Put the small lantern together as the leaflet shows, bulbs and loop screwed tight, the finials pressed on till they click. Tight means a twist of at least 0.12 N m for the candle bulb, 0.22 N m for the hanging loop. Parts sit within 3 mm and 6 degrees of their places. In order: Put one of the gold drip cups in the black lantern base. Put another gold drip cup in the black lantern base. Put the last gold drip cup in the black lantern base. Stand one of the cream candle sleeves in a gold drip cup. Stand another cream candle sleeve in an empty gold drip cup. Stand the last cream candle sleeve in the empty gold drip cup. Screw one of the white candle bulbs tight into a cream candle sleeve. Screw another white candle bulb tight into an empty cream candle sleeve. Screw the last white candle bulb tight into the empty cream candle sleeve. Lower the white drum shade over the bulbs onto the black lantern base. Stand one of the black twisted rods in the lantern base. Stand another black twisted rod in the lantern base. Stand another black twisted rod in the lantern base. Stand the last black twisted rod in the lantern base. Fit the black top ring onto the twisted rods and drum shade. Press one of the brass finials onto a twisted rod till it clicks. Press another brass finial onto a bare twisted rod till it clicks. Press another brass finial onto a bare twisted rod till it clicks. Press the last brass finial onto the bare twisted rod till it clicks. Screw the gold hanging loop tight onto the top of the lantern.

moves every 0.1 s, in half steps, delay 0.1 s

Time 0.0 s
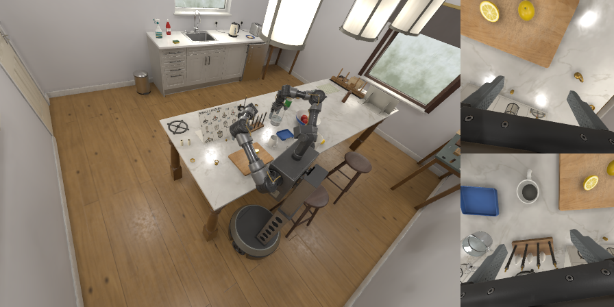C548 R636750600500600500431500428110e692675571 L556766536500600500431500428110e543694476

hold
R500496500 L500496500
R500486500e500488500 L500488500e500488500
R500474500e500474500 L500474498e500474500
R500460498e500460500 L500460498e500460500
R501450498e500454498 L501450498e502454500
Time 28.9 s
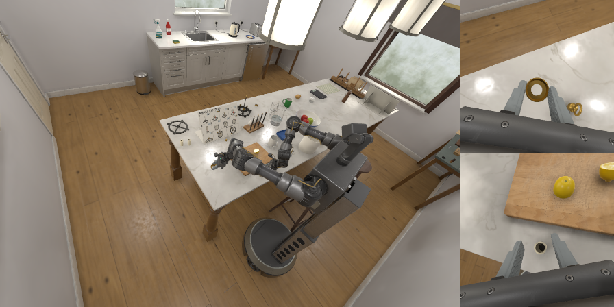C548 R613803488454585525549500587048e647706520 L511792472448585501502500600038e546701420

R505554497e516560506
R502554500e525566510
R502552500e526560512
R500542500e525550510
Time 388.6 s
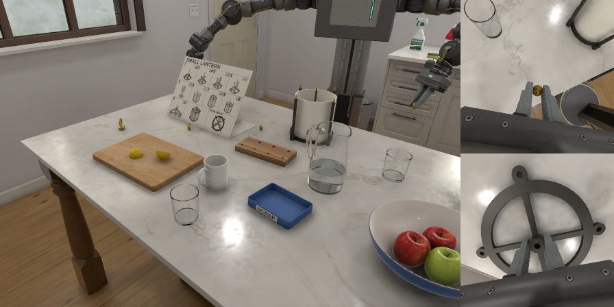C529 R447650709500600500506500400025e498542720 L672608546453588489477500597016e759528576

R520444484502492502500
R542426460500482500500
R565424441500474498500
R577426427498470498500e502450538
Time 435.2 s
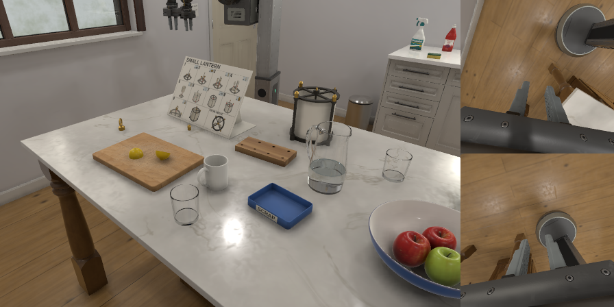C529 R416588879502600499566500575028e455498922 L400577813500600499593499462028e403487757

R504498502 B523502516
R508496502 L508496502500502502500 B513502507
L508496500 B505502502
B504502502
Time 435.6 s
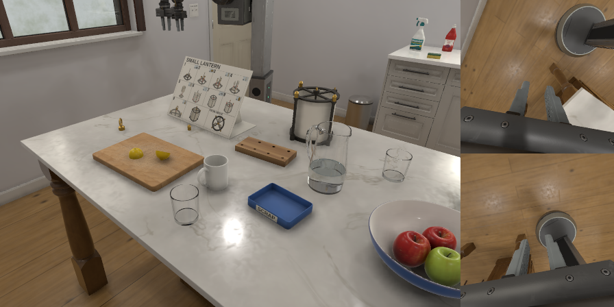C529 R403588877502600499562500579028e440498922 L391578811500600499594499467028e398487754

B508502508
B514502514
B519502517
B524502519
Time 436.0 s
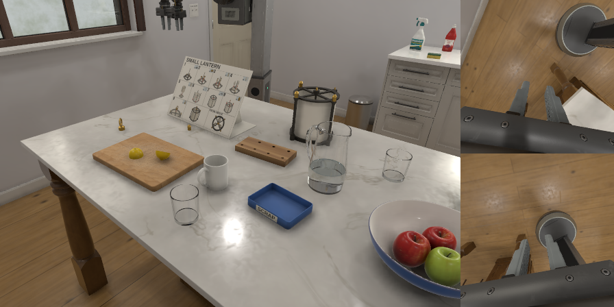C529 R401587876501600499560501580028e435498922 L391577809499600499595501469028e397487752

B528502522
R500500500 B534502526
B538502529
R500500498 B542502533
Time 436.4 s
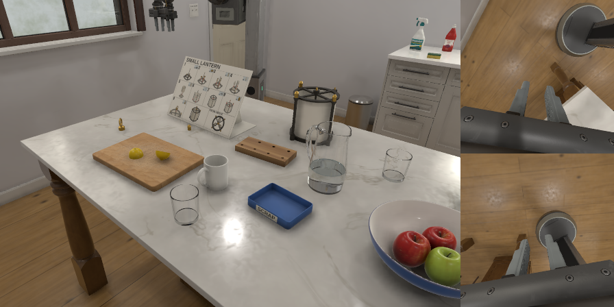C529 R386588869502600499553500585028e417498918 L382577801500600499597500478028e393487746

L496502498 B546502537
B550502540
B554502545
B556502548
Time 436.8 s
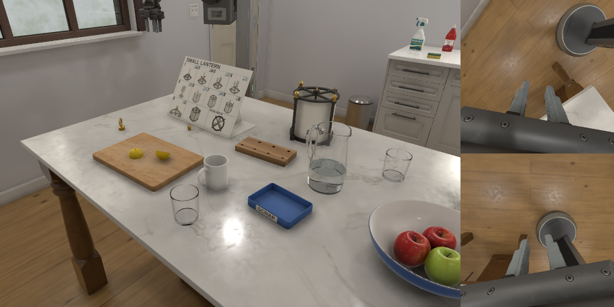C529 R364588857502600499542500591028e389498909 L369577789500600499599500490028e387487736

B561503553
B563503555
B565503557
B567503560
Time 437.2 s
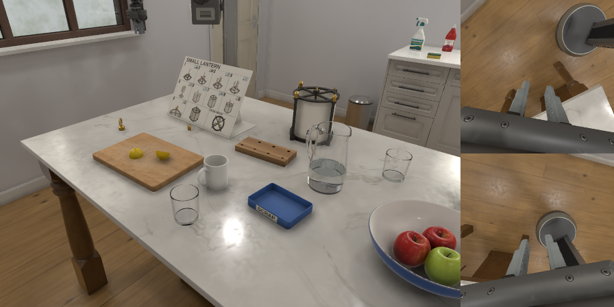C529 R339588838502600499526500596028e354498894 L354577772500600498600500506028e381487722

B569503563
B571504566
B572504568
R500500496 B572504568
